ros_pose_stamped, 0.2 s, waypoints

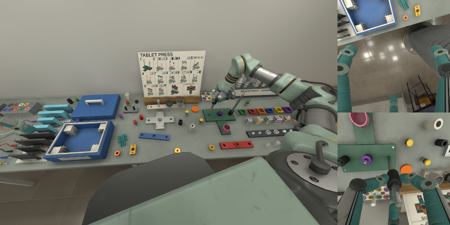R 485 -465 185, 11 11 -99, 70 70 15, 22, tips 0 -18 146, 18 11 146, -16 9 147. L 329 329 451, 0 0 -100, 0 -100 0, 142, tips 0 82 147, 71 -41 147, -71 -41 147. Base. Camera 98 -25 681, 59 -20 -78, -31 -95 0
right_pose: {position: {x: 0.4846, y: -0.4648, z: 0.1854}, orientation: {x: 0.380, y: 0.922, z: 0.072, w: 0.028}}
right_gripper: {position: 0.0224}
right_thumb: {thumb_x: 0.0000, thumb_y: -0.0182, thumb_z: 0.1464}
right_index: {index_x: 0.0176, index_y: 0.0106, index_z: 0.1464}
right_middle: {middle_x: -0.0162, middle_y: 0.0094, middle_z: 0.1473}
left_pose: {position: {x: 0.3287, y: 0.3286, z: 0.4511}, orientation: {x: -1.000, y: -0.001, z: 0.001, w: 0.000}}
left_gripper: {position: 0.1421}
left_thumb: {thumb_x: 0.0000, thumb_y: 0.0820, thumb_z: 0.1466}
left_index: {index_x: 0.0711, index_y: -0.0411, index_z: 0.1465}
left_middle: {middle_x: -0.0711, middle_y: -0.0410, middle_z: 0.1465}
base: {forward: 0.0000, left: 0.0000, turn_left: 0.000}

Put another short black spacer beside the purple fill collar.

right_pose: {position: {x: 0.4833, y: -0.4652, z: 0.1764}, orientation: {x: 0.376, y: 0.913, z: 0.144, w: 0.058}}
right_gripper: {position: 0.0071}
right_thumb: {thumb_x: 0.0000, thumb_y: -0.0124, thumb_z: 0.1446}
right_index: {index_x: 0.0126, index_y: 0.0061, index_z: 0.1436}
right_middle: {middle_x: -0.0095, middle_y: 0.0035, middle_z: 0.1438}
left_pose: {position: {x: 0.3283, y: 0.3286, z: 0.4512}, orientation: {x: -1.000, y: -0.001, z: 0.001, w: 0.000}}
base: {forward: 0.0000, left: 0.0001, turn_left: 0.000}
